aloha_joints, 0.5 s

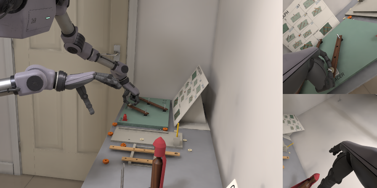R joints -35 30 140 -161 20 168, 351 -149 346, 70 8 -71, 60 48 64, 96, tips 15 -12 123, 26 105 124, 5 106 125, -16 106 122, -40 102 103. L joints -3 44 56 71 -35 -40, 339 645 36, -10 5 -99, -100 0 10, 6, tips 15 -31 108, 22 -59 109, 5 -45 64, -12 -42 57, -28 -39 52. Torso joints 579. Base. Camera 561 -1111 690, -9 95 -31, 99 11 6
[-0.057, 0.774, 0.981, 1.234, -0.619, -0.701, 0.06, 0.015, -0.031, 0.108, 0.022, -0.059, 0.109, 0.005, -0.045, 0.064, -0.012, -0.042, 0.057, -0.028, -0.039, 0.052, -0.619, 0.519, 2.450, -2.815, 0.357, 2.938, 1.00, 0.015, -0.012, 0.123, 0.026, 0.105, 0.124, 0.005, 0.106, 0.125, -0.016, 0.106, 0.122, -0.040, 0.102, 0.103, 0.579, 0.000, 0.000, 0.000]

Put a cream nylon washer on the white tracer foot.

[-0.058, 0.774, 0.982, 1.232, -0.618, -0.699, 0.07, 0.015, -0.030, 0.108, 0.022, -0.060, 0.109, 0.005, -0.045, 0.064, -0.011, -0.041, 0.058, -0.027, -0.039, 0.052, -0.618, 0.520, 2.450, -2.815, 0.356, 2.938, 1.00, 0.015, -0.012, 0.123, 0.026, 0.105, 0.124, 0.005, 0.106, 0.125, -0.016, 0.106, 0.122, -0.040, 0.102, 0.103, 0.579, 0.000, 0.000, 0.000]
